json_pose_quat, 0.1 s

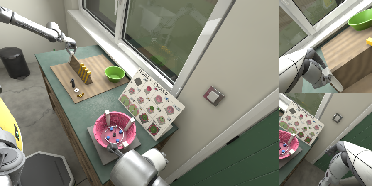R 449 -461 333, 0 0 -100, 100 0 0, 104, tips 9 -10 133, 25 112 135, 6 113 135, -11 113 131. L 596 622 114, 0 0 -100, -100 -5 0, 9, tips 16 -33 134, 16 -69 135, 7 -48 74, -11 -43 66. Base. Camera 237 -513 867, 55 46 -70, 77 -60 22
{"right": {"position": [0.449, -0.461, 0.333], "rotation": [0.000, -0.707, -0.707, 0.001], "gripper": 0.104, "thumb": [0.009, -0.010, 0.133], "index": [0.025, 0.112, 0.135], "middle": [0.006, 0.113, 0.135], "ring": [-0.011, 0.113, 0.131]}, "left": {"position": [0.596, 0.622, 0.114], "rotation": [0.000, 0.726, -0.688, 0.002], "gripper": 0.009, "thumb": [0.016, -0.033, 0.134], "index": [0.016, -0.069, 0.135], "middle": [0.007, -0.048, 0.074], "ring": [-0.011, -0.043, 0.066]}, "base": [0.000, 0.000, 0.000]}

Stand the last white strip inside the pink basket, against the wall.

{"right": {"middle": [0.007, 0.113, 0.135]}, "left": {"position": [0.596, 0.622, 0.115], "gripper": 0.000, "thumb": [0.020, -0.068, 0.119], "index": [0.023, -0.035, 0.118], "middle": [0.007, -0.048, 0.071], "ring": [-0.011, -0.044, 0.063]}}
